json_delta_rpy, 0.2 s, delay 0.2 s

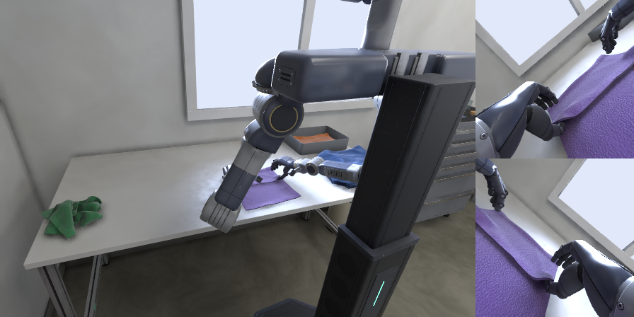R 521 -117 834, 47 12 -88, 85 22 48, 42, tips 15 18 124, 21 75 125, 4 75 125, -12 75 122, -28 78 109. L 528 113 834, 45 -17 -88, -82 30 -48, 43, tips 15 -18 124, 21 -76 126, 4 -76 125, -12 -76 122, -28 -78 109. Base. Camera -428 544 1491, 81 -37 -46, -40 -91 4

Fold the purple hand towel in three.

{"right": {"position": {"x": -4.5, "y": -0.8, "z": 1.1}}, "left": {"position": {"x": -4.8, "y": 0.5, "z": 1.4}, "grip": 0.44}}
